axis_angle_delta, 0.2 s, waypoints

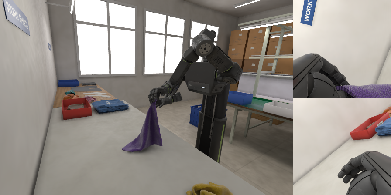R 415 -108 201, 82 47 -34, 50 -87 0, 40, tips 12 13 105, 18 66 106, 3 65 105, -11 66 102, -24 68 92. L 559 60 290, 55 46 -70, -83 23 -50, 0, tips 14 -35 103, 17 -47 104, 3 -48 104, -10 -43 102, -23 -45 92. Base. Camera 988 724 514, -49 -84 -24, -87 50 3

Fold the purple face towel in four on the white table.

right position: 0.0 0.0 0.0; thumb: 0.0 0.0 0.0; index: 0.0 0.0 0.0; ring: 0.0 0.0 0.0; little: 0.0 0.0 0.0
left position: -0.2 0.2 -0.1; rotation: -0.46 0.46 0.76 0.2; gripper: 0.0; thumb: 0.1 -1.5 -0.7; index: 0.0 0.9 -0.3; middle: 0.0 0.3 -0.1; ring: 0.0 -0.1 0.0; little: 0.0 0.0 0.0
base: 0.0 0.0 0.0
